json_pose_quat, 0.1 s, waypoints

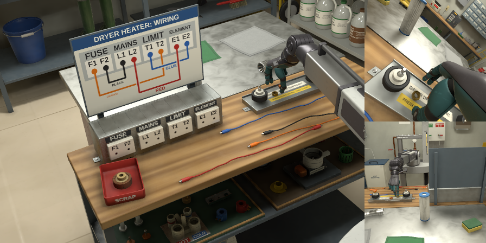R 812 -82 62, -1 1 -100, 100 1 -1, 62, tips 15 9 122, 24 86 123, 6 86 123, -8 31 79, -18 32 70. Base. Camera -478 804 1000, 77 -30 -57, -42 -90 -9
{"arm": {"position": [0.812, -0.082, 0.062], "rotation": [0.004, -0.705, -0.709, -0.001], "gripper": 0.062, "thumb": [0.015, 0.009, 0.122], "index": [0.024, 0.086, 0.123], "middle": [0.006, 0.086, 0.123], "ring": [-0.008, 0.031, 0.079], "little": [-0.018, 0.032, 0.070]}, "base": [0.000, 0.000, 0.000]}

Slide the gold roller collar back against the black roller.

{"arm": {"position": [0.812, -0.082, 0.056], "rotation": [0.004, -0.709, -0.705, 0.001], "gripper": 0.055, "thumb": [0.015, 0.014, 0.122], "index": [0.024, 0.081, 0.123], "middle": [0.006, 0.081, 0.123], "ring": [-0.008, 0.031, 0.078], "little": [-0.018, 0.032, 0.071]}, "base": [0.000, 0.000, -0.001]}
